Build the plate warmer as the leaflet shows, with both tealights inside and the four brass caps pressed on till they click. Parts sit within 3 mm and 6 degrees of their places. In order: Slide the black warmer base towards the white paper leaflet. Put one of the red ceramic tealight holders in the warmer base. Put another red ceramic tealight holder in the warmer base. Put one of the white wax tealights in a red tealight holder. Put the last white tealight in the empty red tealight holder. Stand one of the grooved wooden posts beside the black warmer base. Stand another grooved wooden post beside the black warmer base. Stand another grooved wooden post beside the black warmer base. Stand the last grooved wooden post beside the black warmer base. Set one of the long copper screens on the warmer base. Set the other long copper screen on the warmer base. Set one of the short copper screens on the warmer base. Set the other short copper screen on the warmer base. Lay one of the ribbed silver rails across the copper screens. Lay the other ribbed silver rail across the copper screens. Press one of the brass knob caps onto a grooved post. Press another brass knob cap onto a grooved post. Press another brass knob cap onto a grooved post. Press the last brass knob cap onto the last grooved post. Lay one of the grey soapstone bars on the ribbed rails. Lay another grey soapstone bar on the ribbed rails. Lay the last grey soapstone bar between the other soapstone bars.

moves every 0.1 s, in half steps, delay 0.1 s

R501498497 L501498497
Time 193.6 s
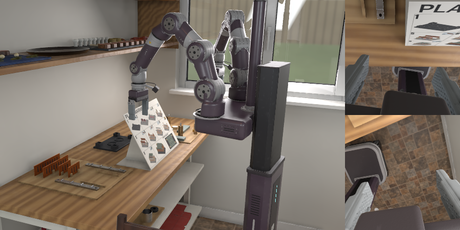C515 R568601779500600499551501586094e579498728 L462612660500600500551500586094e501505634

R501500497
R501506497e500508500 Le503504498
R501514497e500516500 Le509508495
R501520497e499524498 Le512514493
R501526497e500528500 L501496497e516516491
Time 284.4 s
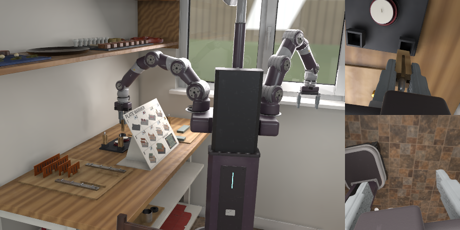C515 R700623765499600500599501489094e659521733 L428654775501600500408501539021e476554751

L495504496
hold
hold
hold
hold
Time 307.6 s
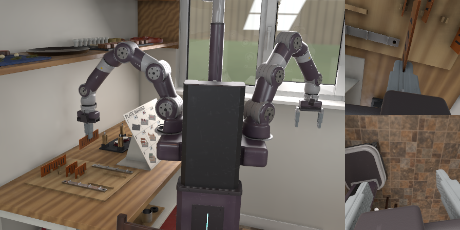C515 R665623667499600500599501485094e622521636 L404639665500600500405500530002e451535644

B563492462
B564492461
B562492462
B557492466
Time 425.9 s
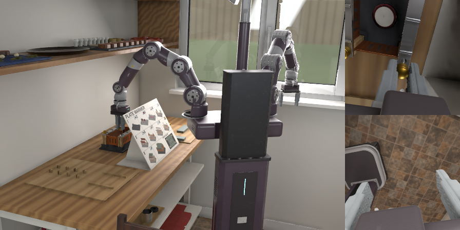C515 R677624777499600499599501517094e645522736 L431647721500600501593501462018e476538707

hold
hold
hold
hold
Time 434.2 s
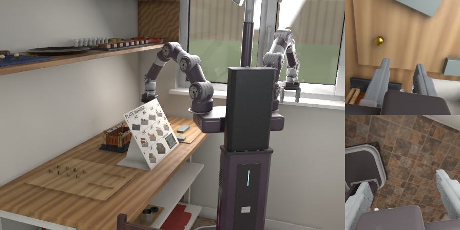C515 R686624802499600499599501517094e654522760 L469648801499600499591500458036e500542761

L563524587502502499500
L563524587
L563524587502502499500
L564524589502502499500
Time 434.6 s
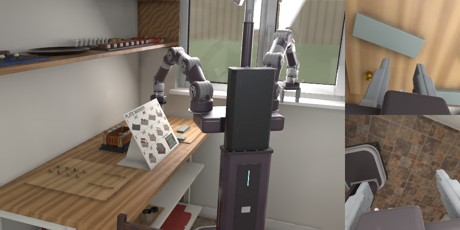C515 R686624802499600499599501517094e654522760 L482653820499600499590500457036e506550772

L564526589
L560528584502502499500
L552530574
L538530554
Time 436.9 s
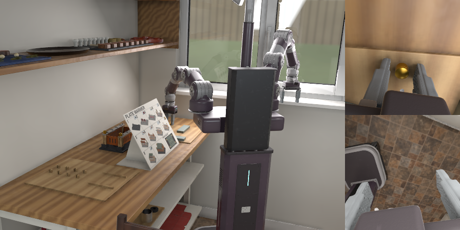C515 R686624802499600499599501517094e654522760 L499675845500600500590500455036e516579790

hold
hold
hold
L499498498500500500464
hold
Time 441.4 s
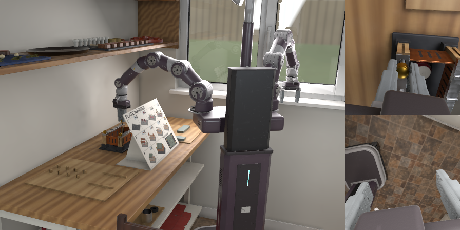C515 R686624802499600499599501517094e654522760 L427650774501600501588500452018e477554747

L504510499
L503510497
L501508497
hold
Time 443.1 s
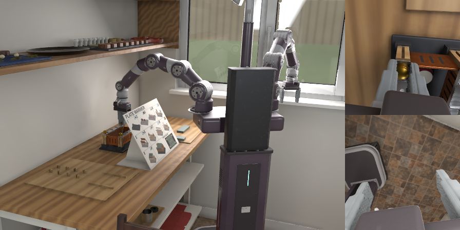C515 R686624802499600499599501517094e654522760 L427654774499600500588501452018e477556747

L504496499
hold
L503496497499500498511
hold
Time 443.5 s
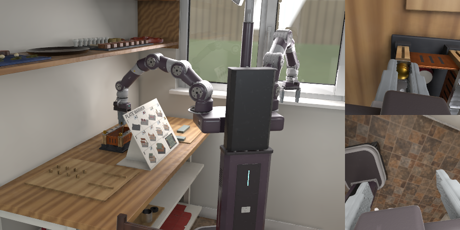C515 R686624802499600499599501517094e654522760 L427654774499600500588501452018e477556748

hold
L502498499
hold
hold
hold
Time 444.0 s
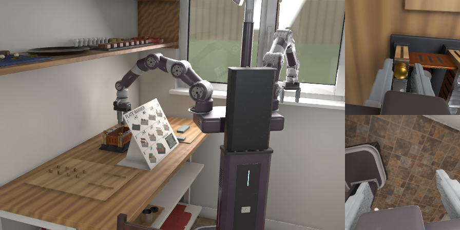C515 R686624802499600499599501517094e654522760 L427654774500600500588500452029e477557748

L501480497
L502464499
L509458507
L520464518500500500503
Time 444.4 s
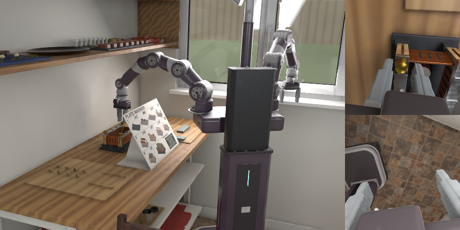C515 R686624802499600499599501517094e654522760 L428650774500600500588500452029e478554747

L534478534
L546498549500498500505
L559516559
L563530564500498500503
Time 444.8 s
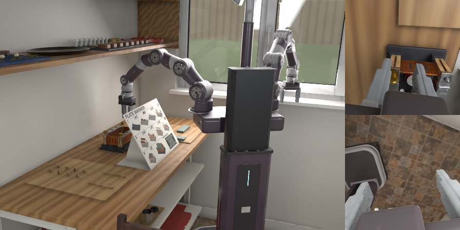C515 R686624802499600499599501517094e654522760 L434646781500600500588500453033e482551750

L565540565502498499500
L565544565502498499500
L559544559502498499500
L552542553502498499500
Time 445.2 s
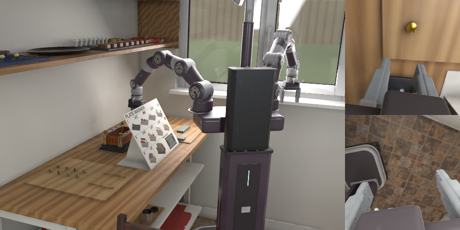C515 R686624802499600499599501517094e654522760 L447654795500600500589500454036e487554760

L538538537
L520530520
L509516507
hold
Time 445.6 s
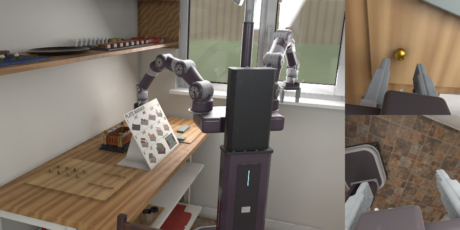C515 R686624802499600499599501517094e654522760 L455663804500600500589500455036e490559766

hold
hold
L497514499500498500500
L494530500
L494540500
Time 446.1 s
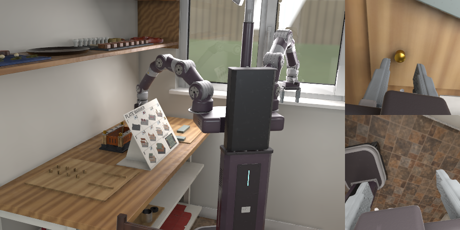C515 R686624802499600499599501517094e654522760 L455664804500600500590500456036e490560766

L496542501
L501536497
L501524497
L501512497
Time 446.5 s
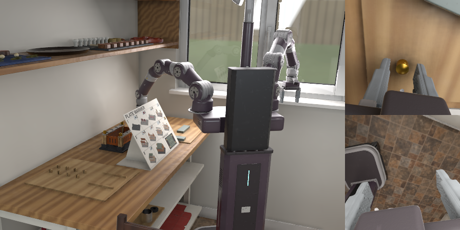C515 R686624802499600499599501517094e654522760 L454672804501600500590499456036e488567768

hold
hold
hold
L502498499500500500464
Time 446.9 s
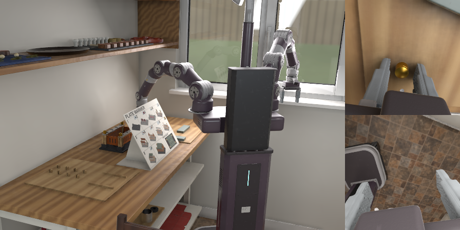C515 R686624802499600499599501517094e654522760 L454675804500600500590500456036e487568768

hold
hold
L499498498
hold
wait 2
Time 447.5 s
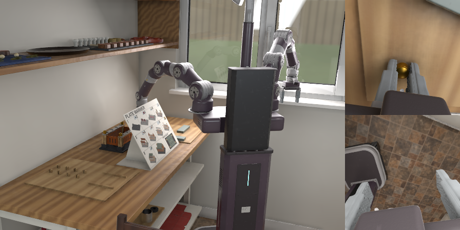C515 R686624802499600499599501517094e654522760 L454675804500600500590500456018e487569768

L501484497
L501470491
L498452473
L497442452
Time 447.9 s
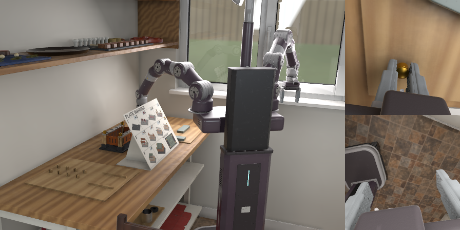C515 R686624802499600499599501517094e654522760 L454672804500600500590500456018e488566768

L494434434500502500500
L493432421
L493432415498502501500
L492436411497502499500
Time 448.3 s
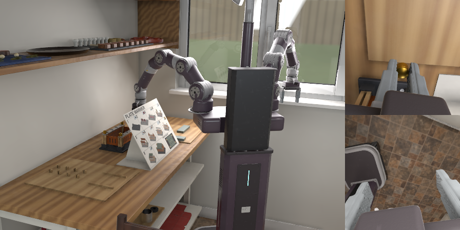C515 R686624802499600499599501517094e654522760 L453659791500600501589501455018e489552759

L491442409497502499500
L492450411
L494470423498502501500
L496490439
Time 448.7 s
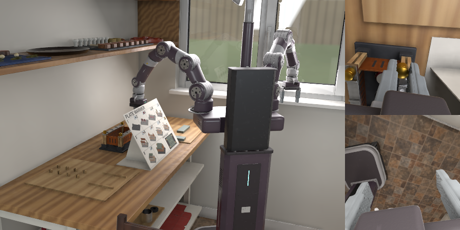C515 R686624802499600499599501517094e654522760 L451647771499600501589501454018e491540746

L498508462
L498516479
L499514492
hold
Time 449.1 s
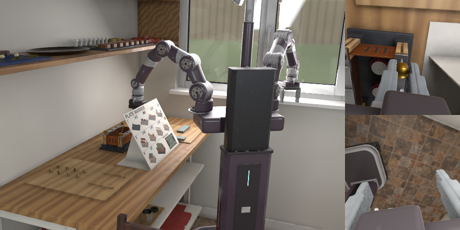C515 R686624802499600499599501517094e654522760 L451649764499600500588500453018e491539742

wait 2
L499500498
L497504499
L497508499501500497500
L499510498
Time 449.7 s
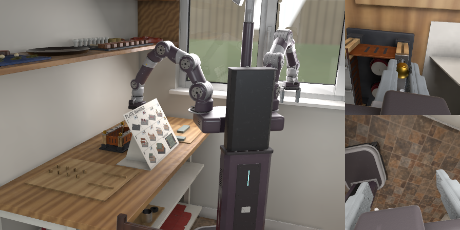C515 R686624802499600499599501517094e654522760 L450650764499600500588501453018e490540742

L499510498
L501510497
L502510499
hold
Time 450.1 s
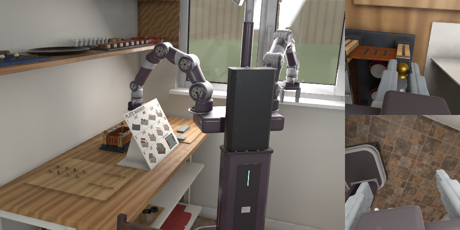C515 R686624802499600499599501517094e654522760 L450652764501600500588500453018e488542743

hold
hold
L501506497
L501514497
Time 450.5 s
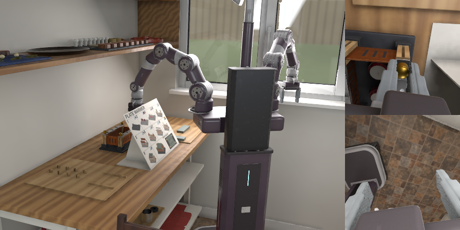C515 R686624802499600499599501517094e654522760 L450653765500600500588500453018e488542743

L499518498
L501522497
L501522497
hold
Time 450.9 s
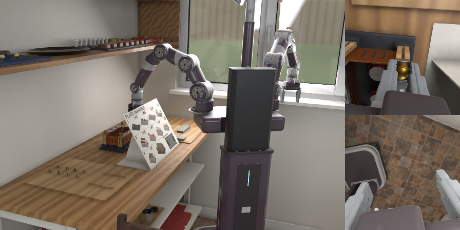C515 R686624802499600499599501517094e654522760 L450654765500600501588500453018e487543743

L500506500
L502494499
hold
L501494497
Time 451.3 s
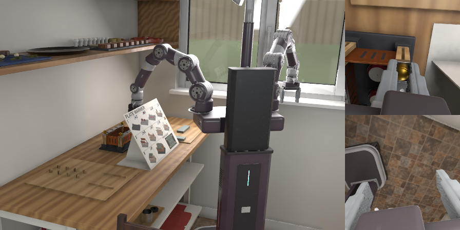C515 R686624802499600499599501517094e654522760 L450655765500600500588500453018e487543743

L501494497
hold
L502496499500500500511
hold
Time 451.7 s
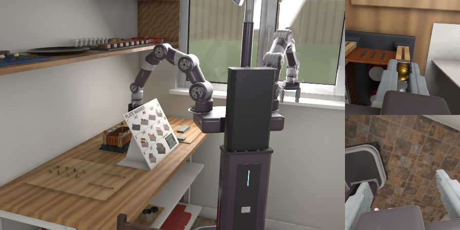C515 R686624802499600499599501517094e654522760 L450654764500600501588500453019e488543743

hold
hold
L499500498
hold
hold
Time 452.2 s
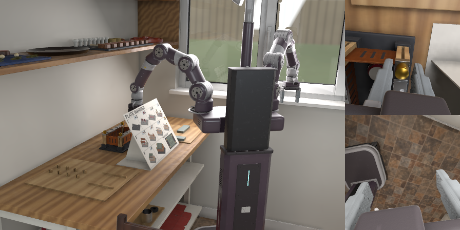C515 R686624802499600499599501517094e654522760 L450654765500600500588500453029e488543743

hold
L502478499
L501462504500502500500
L508456521498510501500
L516464541498520501504
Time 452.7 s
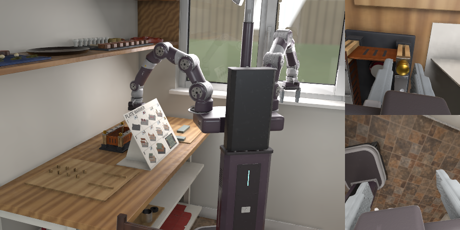C515 R686624802499600499599501517094e654522760 L450651765500600501588500453029e489541742

L523476566498530501500
L530488583497536503509
L537498591497538503500
L542504589499538503507
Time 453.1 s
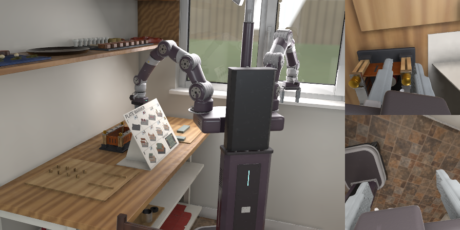C515 R686624802499600499599501517094e654522760 L454645778499600498577500437037e494539749

L545506585499540503500
L552508581499540503506
L563508570499538503500
L573508558501538502505
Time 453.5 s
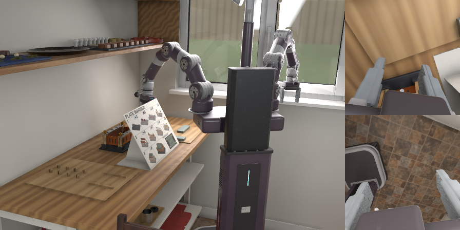C515 R686624802499600499599501517094e654522760 L464647796496600497557500418050e499542759

L585508532501538502500
L590508506501540502506
L588508479501540502500
L584508455499540503500
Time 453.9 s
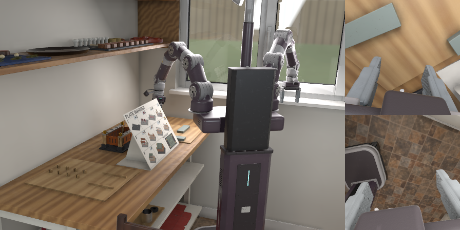C515 R686624802499600499599501517094e654522760 L480648804493600498532500405061e509541764

L576508437499538503500
L571508428501538502500
L564508422501538502500
L558510418499540503503
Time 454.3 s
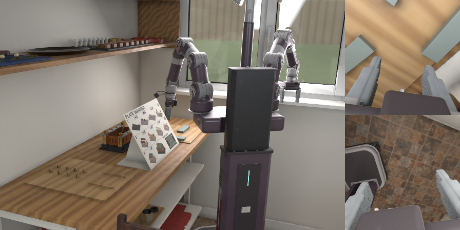C515 R686624802499600499599501517094e654522760 L496650793489599500504501400061e518535759

L553514415499540503500
L548518419500536500500
L538522436500526500500
L524524457500518500500
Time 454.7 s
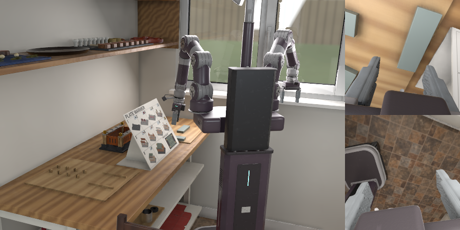C515 R686624802499600499599501517094e654522760 L506653779487599503479500402064e524532751

L511516479
L503506492
hold
hold
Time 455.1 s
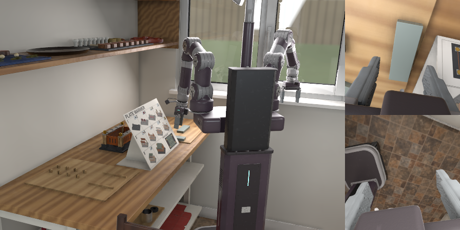C515 R686624802499600499599501517094e654522760 L511657771487599505468500405064e526535747

hold
hold
L497500499
hold
hold
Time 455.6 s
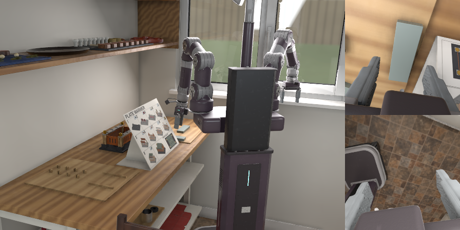C515 R686624802499600499599501517094e654522760 L511657771487599505469500405064e526535747

hold
L489514498504500509500
Re500498500 L478528500506500521500e525548458
Re500496500 L474536499508498527500e523554472
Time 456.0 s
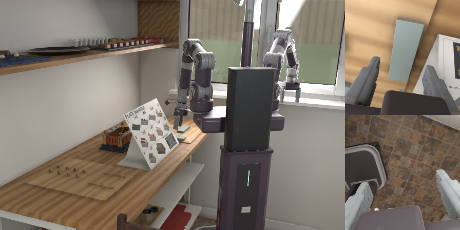C515 R686624802499600499599501517094e654522760 L509659771483598506469500405064e527536746

Re501496502 L477538500508498527500e516550496
Re501496502 L485546501506500517500e507548512
Re501498504 L494552502e498548518
L499546498e496542517
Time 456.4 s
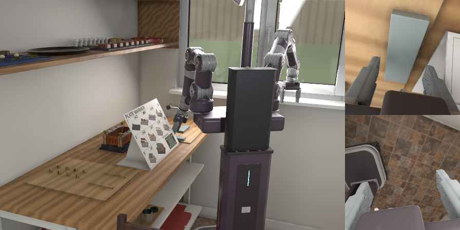C515 R686624802499600499599501517094e654521760 L505667772468594510469500405064e530547744

Re499502498 L499534498e498532511
L499518498
hold
hold
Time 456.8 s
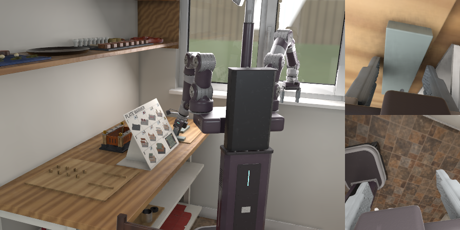C515 R686624802499600499599501517094e654521760 L505674772468594511469500405064e529554747

hold
L500488500
L500474500
Re500502500 L500456500e498456507
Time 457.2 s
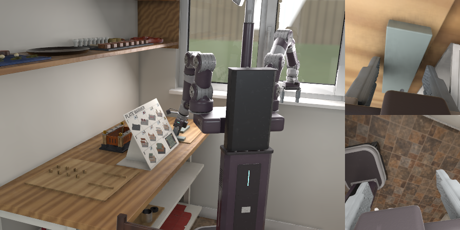C515 R686624802499600499599501517094e654521760 L505673772468594511469500405064e529553746

Re500504500 L499448498e498446511
Re499502496 L497450499e500450506
Re497502499 L497458499e502460499
L497476499e502478499
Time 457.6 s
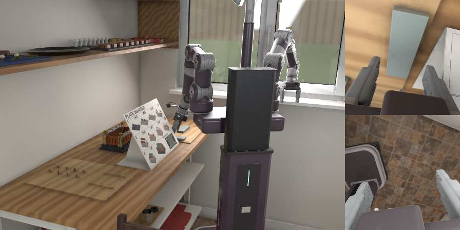C515 R686624802499600499599501517094e654522760 L505664772468594511469501405064e529543747

hold
L499500498
hold
hold
L504512499498500494500
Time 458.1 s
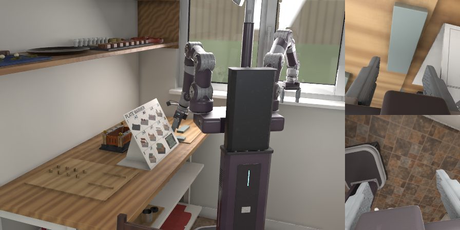C515 R686624802499600499599501517094e654522760 L505661772468594511469500405064e529541746

L510526498495500487500
L516532498492500479500
L518534497493498475500
L516536496494498479500
